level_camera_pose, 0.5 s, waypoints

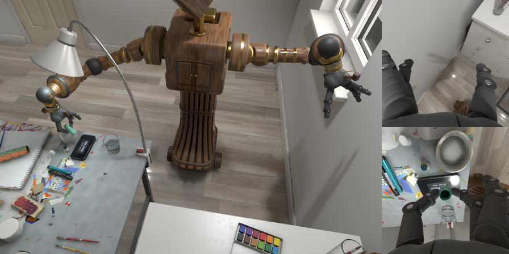R -640 1051 890, 12 99 -2, 20 0 98, 21, tips 0 -20 145, 23 78 145, 0 18 146, -23 78 145. L 590 695 708, 38 77 -51, -90 17 -41, 126, tips 0 76 145, 23 -102 129, 0 -74 147, -23 -102 129. Camera 1179, 1 76 65, 100 -1 0
R340763472512599498520500598021t500500500i500500500m500500500r500500500 L648674427538577449410517459126t500500500i500500500m500500500r500500500

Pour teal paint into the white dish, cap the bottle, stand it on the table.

R332765479515599501548492587006t500516494i500501500m500477490r500501500 Li500500499r500500499
